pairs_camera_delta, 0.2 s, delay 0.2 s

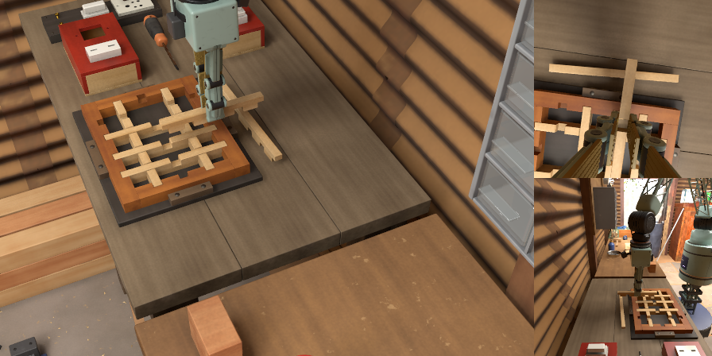R -102 -135 1353, 2 72 70, 42 63 -66, 15. Camera 955, -1 -71 -70

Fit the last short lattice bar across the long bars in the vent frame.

position x=-88 y=-31 z=+33 rotation rx=+0.3 ry=-0.6 rz=-0.1 grip=-15
